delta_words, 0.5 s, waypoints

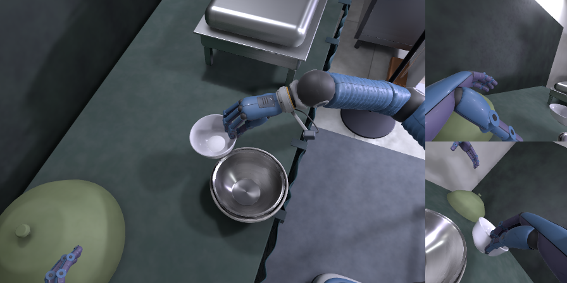R 23 714 399, -48 87 -6, -87 -49 -10, 1, tips 15 33 144, 23 50 142, 6 50 142, -10 56 137. L -231 594 40, 27 50 82, 83 31 -46, 116, tips 15 27 139, 23 -111 142, 6 -111 142, -11 -111 137. Camera 1702, -5 88 47, 100 6 0

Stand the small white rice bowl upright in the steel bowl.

R right 84 up 1 near 102 ccw 4 tipright 1 close 1t504530495i497483492m499490495r500497499 L right 0 tipaway 0
